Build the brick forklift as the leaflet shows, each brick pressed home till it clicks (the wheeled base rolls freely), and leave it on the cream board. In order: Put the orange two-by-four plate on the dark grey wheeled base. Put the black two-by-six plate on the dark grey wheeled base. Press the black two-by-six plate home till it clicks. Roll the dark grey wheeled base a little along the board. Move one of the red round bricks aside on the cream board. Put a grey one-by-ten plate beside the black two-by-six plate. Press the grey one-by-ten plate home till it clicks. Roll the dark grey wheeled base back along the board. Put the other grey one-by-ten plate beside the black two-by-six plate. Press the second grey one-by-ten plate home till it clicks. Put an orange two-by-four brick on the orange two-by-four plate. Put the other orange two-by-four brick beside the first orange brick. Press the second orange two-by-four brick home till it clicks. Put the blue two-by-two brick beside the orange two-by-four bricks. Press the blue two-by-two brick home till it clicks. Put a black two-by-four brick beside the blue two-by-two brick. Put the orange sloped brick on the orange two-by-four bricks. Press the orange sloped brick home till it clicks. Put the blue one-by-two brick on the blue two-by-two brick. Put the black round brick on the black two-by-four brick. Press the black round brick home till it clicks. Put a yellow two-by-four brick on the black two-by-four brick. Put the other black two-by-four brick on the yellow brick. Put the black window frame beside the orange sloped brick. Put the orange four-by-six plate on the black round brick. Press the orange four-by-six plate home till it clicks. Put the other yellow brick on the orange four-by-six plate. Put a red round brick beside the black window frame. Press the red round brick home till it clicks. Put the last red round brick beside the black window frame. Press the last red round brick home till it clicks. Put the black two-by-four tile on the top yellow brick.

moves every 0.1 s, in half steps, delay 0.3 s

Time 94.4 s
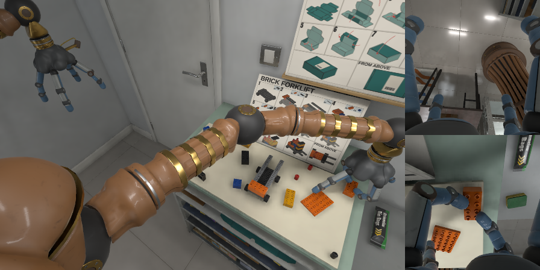C546 R623681345500600500510500400025t500477663i639500663m500522663r364500665e519598348 L364606421500600500596500528196t500610679i610500679m500390679r390500679e298555341

R499488498i497500502m500497498r502500501
R497476497
R492458498500502500500
R484444499500508500500
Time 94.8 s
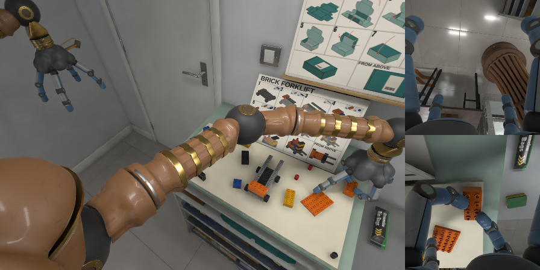C546 R623681345500600500510500400025t500477663i633500667m500522663r368500668e519597348 L364606421500600500596500528196t500610679i610500679m500390679r390500679e298555341

R460438503500522500500
R430444503500536500500
R405454505500550500500
R388468505499558502500
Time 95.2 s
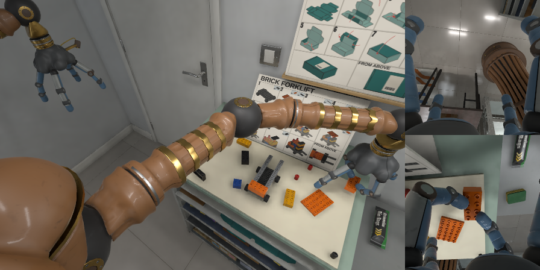C546 R616669345500600501498501400025t500477663i632500668m500522663r369500668e515592353 L364605421500600500596500528196t500610679i610500679m500390679r390500679e298555341

R384480506499562504500
R384488506497562503500
R384496506497562503500e401508546
R382498505499562504500e396508541
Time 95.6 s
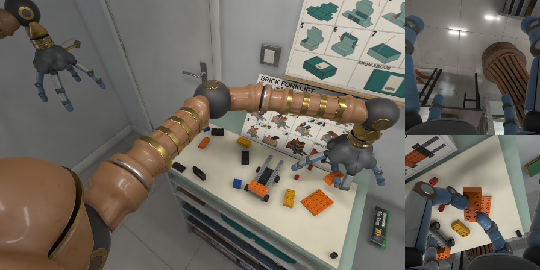C546 R593662347501600501455502411025t500478663i632500668m500522663r369500668e494587368 L363606421500600500596500528196t500610679i610500679m500390679r390500679e298555341

R382498505499562504500
R384498506499562504500
R386500504499560504500
R394500505499556504500
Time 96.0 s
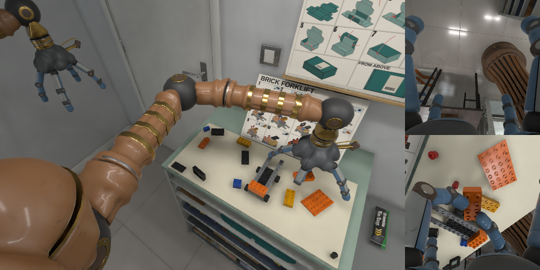C546 R570662349501600501423502437025t500478663i632500668m500522663r369500668e470587378 L364605421500600500596500528196t500610679i610500679m500390679r390500679e298555341

R412500503499548504500
R432500503499536502500
R458504500498522501500
R480508498498510501500
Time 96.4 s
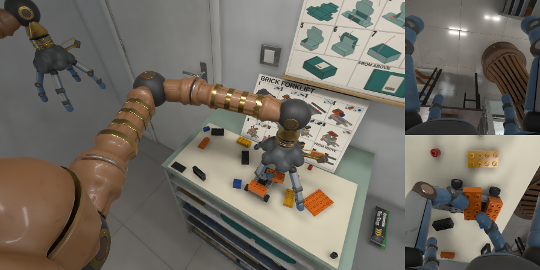C546 R546662350501600501403501478025t500478663i632500668m500522663r369500668e449586382 L363606421500600500596500528196t500610679i610500679m500390679r390500679e298555341

R492506498499504502500
hold
hold
hold
